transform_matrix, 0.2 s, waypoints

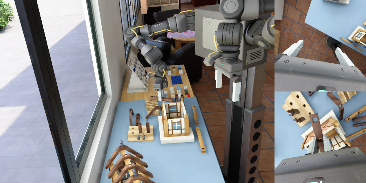R 347 -237 224, 0 0 -100, -79 -61 0, 21. L 442 400 539, 0 0 -100, -26 -97 0, 110. Base. Camera 1094 1052 978, -38 -82 -42, -89 45 -10
right matrix: 0.612 -0.791 -0.004 0.347 -0.791 -0.612 -0.003 -0.237 0.001 0.005 -1.000 0.224; gripper: 0.021
left matrix: 0.966 -0.258 -0.002 0.442 -0.258 -0.966 -0.002 0.400 -0.002 0.003 -1.000 0.539; gripper: 0.110
base: 0.000 0.000 0.000

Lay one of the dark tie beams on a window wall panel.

right matrix: 0.732 -0.681 -0.001 0.344 -0.681 -0.732 0.005 -0.180 -0.004 -0.003 -1.000 0.228; gripper: 0.000
left matrix: 0.966 -0.258 -0.001 0.442 -0.258 -0.966 -0.003 0.400 0.000 0.003 -1.000 0.540
